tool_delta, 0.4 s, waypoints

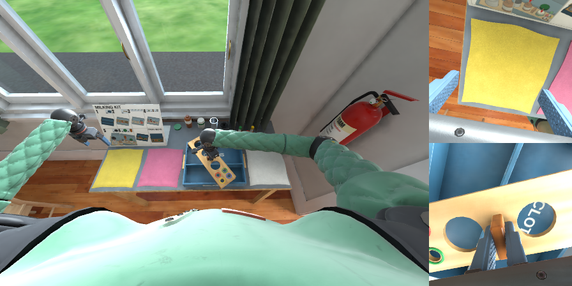R -24 770 387, 0 100 0, -59 0 81, 14. L -660 688 431, 0 100 0, 100 0 0, 110. Base. Head 0 57. Camera 901, 0 84 54, 100 0 0

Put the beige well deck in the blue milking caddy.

R510466502499500449486 L500500500500500500500 B500500500 E500500
